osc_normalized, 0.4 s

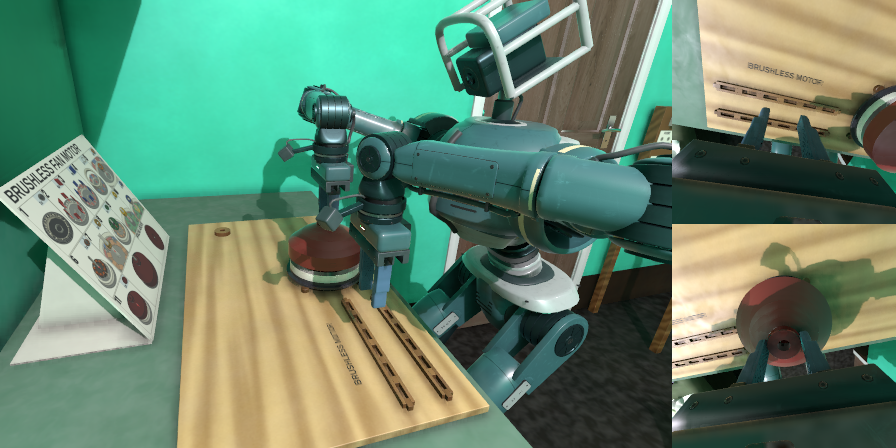R 384 -33 141, 0 0 -100, 0 -100 0, 44. L 384 207 114, 0 0 -100, 0 -100 0, 40. Base. Camera 611 671 431, -31 -87 -38, -95 31 5

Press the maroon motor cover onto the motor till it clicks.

[-0.001, 0.000, -0.065, 0.000, 0.000, 0.000, 0.37, 0.000, 0.000, 0.000, 0.000, 0.000, 0.000, 0.27, 0.000, 0.000, 0.000]
